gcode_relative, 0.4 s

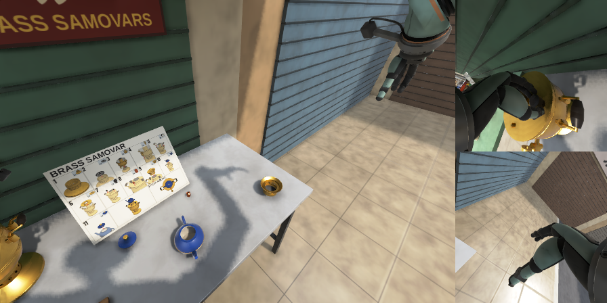R 520 -439 530, 1 0 -100, 50 -87 1, 81, tips 13 -10 103, 18 89 104, 3 90 105. L 434 590 245, 0 0 -100, -10 -100 0, 29, tips 13 -18 105, 20 -59 106, 6 -60 105. Base. Camera 132 -9 689, 77 -9 -63, -10 -99 1

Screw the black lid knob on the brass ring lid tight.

T2 G91 G1 X0.0 Y0.0 Z0.0 A0.0 B0.0 C0.0 S17.3
T2 M100 (thumb) 0.3 -7.3 -0.9
T2 M100 (index) -0.3 7.7 -0.2
T2 M100 (middle) -1.0 5.0 -0.2
